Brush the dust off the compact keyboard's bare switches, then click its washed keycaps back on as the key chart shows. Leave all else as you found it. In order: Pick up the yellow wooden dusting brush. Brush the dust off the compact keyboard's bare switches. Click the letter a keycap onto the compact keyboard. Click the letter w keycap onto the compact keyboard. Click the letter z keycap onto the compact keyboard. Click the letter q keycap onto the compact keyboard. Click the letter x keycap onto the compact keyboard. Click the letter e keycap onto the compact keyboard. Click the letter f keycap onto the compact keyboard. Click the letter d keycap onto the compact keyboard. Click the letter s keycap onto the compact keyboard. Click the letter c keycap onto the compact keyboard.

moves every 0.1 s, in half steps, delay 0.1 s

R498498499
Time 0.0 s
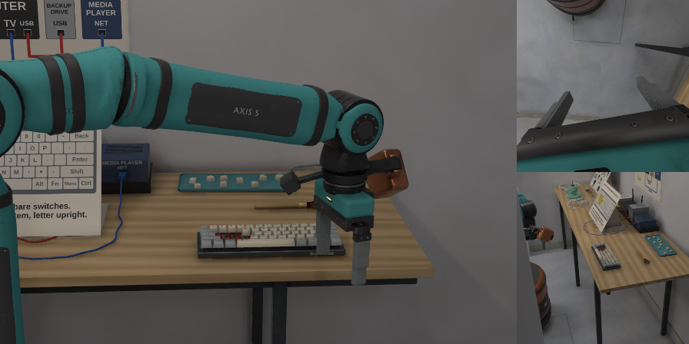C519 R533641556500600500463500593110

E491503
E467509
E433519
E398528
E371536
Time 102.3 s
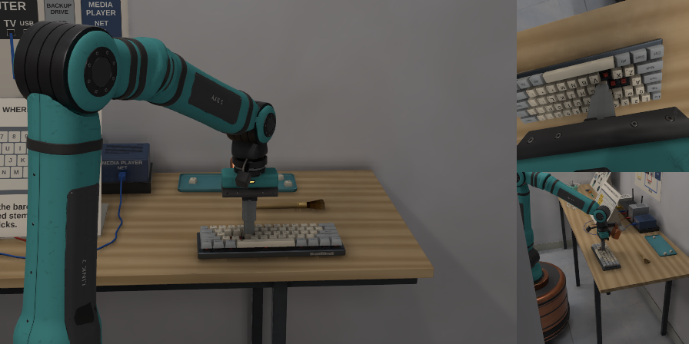C519 R496667658500600500400500492000

R509458537500516500500
R521470580500530500514
R531476625500548500508
R538478653500558500511
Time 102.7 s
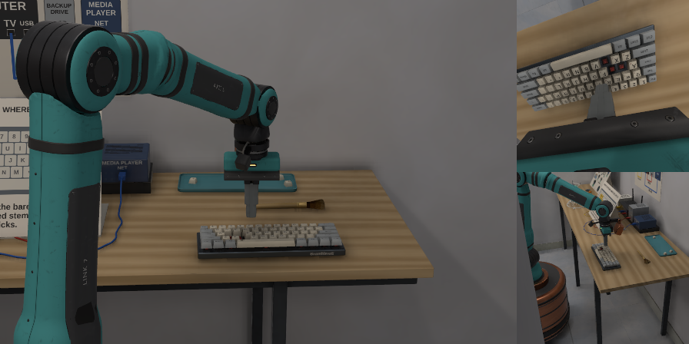C519 R499662666500600500400500503013

R540482667500568500500
R540486673500572500509
R542492675502578500500
R542500675502580499504
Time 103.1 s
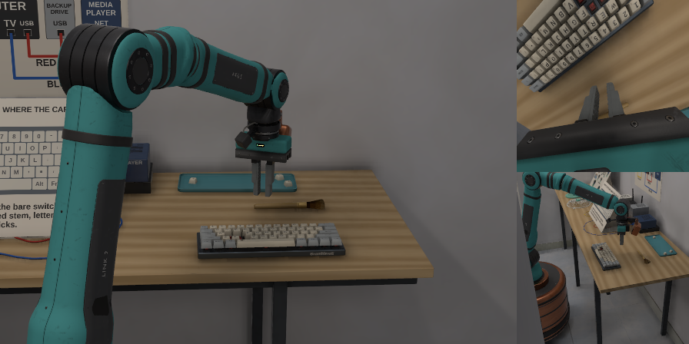C519 R505660692500600499408500539015

R542508676502582499500
R542516674502582499503
R542524674502578499500
R542530671501574499500
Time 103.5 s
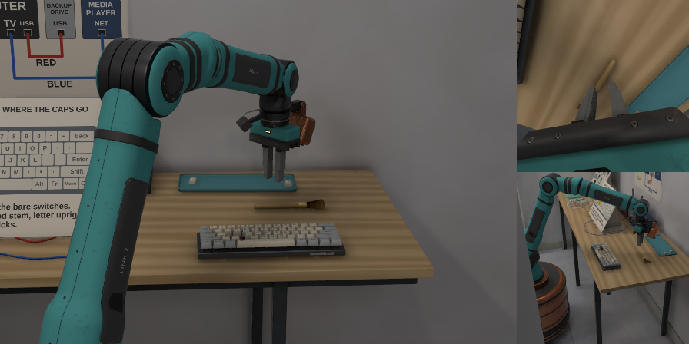C519 R511662719500600500433500574022

R542536665501568499500
R538538653500560500500
R530536624500548500500
R521530591502536501500
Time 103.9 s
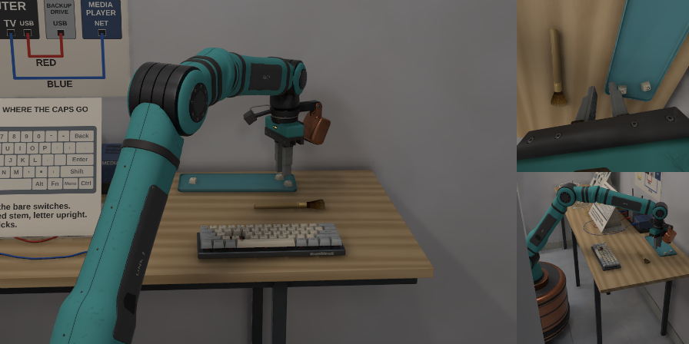C519 R517667744500600499461501592022

R512518553
R507506526503512499500
R504500508
hold
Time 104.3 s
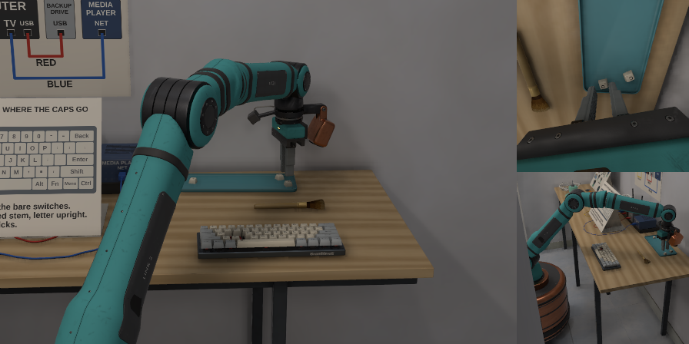C519 R519670750500600500470500595022

R501498498
hold
R501500498
R501512498
R501528496
R501538496
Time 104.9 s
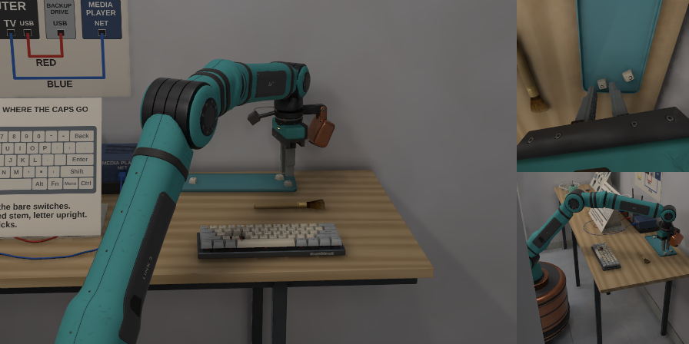C519 R519671751500600500470500595022

R501538496
R501528496
R501516498
hold
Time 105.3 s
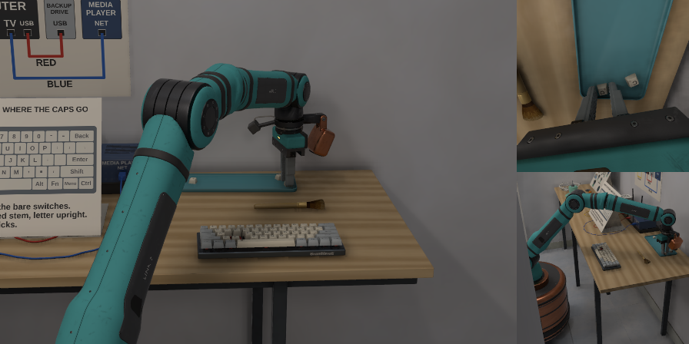C519 R519677750500600500470500595022

hold
hold
R499498497500500500497
R499496497500500500509
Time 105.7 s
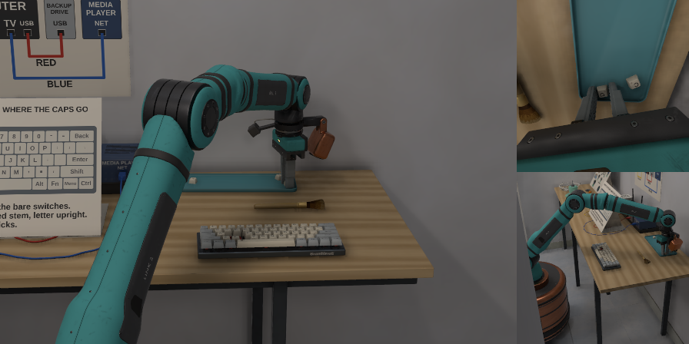C519 R519678750500600500470500595021

R499496497500500500497
hold
R501498498
hold
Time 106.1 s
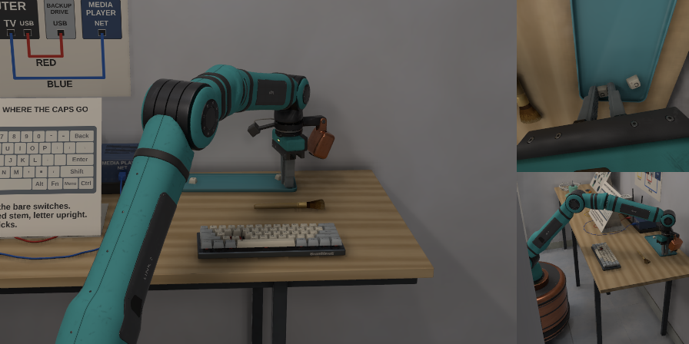C519 R519678750500600500470500595018

hold
hold
R501498498500500500493
hold
hold
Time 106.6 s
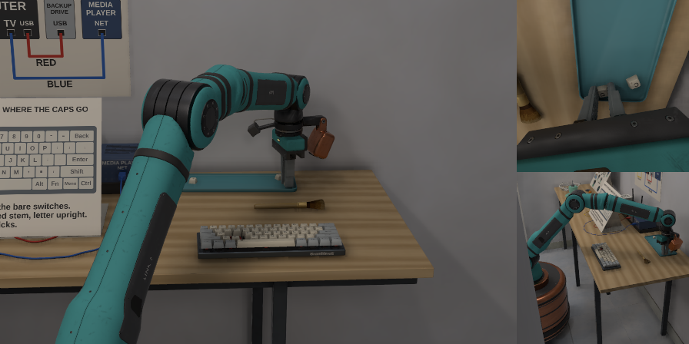C519 R519678750500600500470501595017

hold
R501488498
R501470498
R501452498
R499438496
R496440480502486501500
